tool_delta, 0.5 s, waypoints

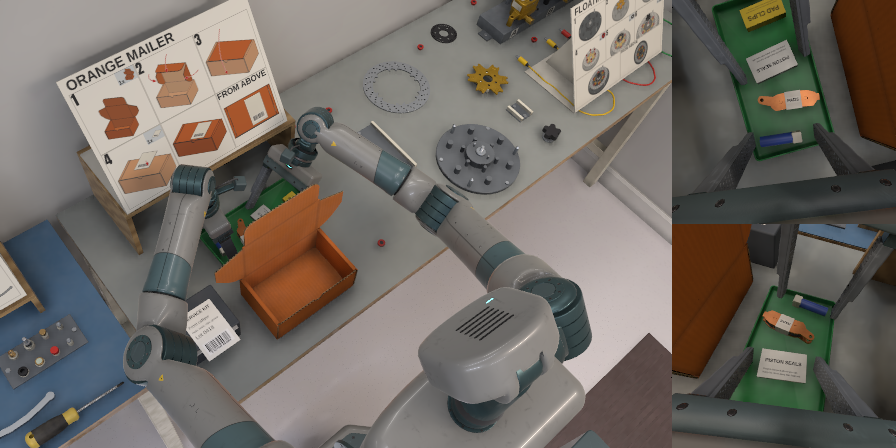R -44 1335 810, -38 81 -45, -76 0 65, 97. L -144 1324 741, 15 98 10, 55 0 -84, 94. Base. Camera 1360, 8 86 51, 100 -9 0

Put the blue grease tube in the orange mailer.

R498500502500500500500 L499500503500500500473 B500500500
